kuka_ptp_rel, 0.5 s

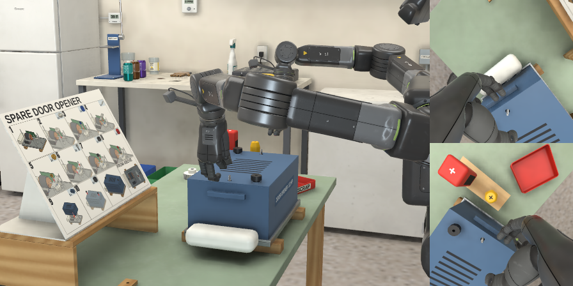R joints 121 62 -115 81 -60 88 -74, 483 -341 271, 0 82 -57, 0 -57 -82, 60, tips 15 9 124, 24 84 126, 6 85 125, -10 40 66, -21 39 60. L joints 108 29 -102 84 115 -73 141, 522 35 243, 0 -82 -58, 0 -58 82, 60, tips 15 -9 124, 24 -84 125, 6 -84 125, -10 -40 66, -22 -39 60. Torso joints 297. Base. Camera 12 1463 630, 33 -92 -22, -94 -34 0

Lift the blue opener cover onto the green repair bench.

R: PTP_REL {A1 -8.76, A2 1.18, A3 -1.16, A4 1.83, A5 -2.55, A6 -9.45, A7 -2.30}
R: GRIP(60.0)
L: PTP_REL {A1 -5.59, A2 -0.80, A3 -2.99, A4 0.68, A5 -4.06, A6 6.59, A7 0.58}
L: GRIP(59.8)
SET_torso({t1 1.4})
